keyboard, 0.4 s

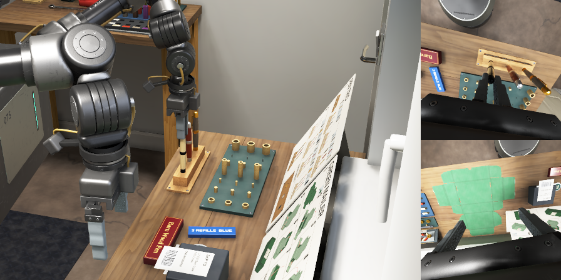R -150 639 836, 0 100 0, 14 0 99, 110. L -68 864 1535, 0 100 0, 26 0 97, 13. Base. Camera 1022, 0 50 87, 100 -1 0

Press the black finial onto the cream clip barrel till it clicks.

L> r4 x13
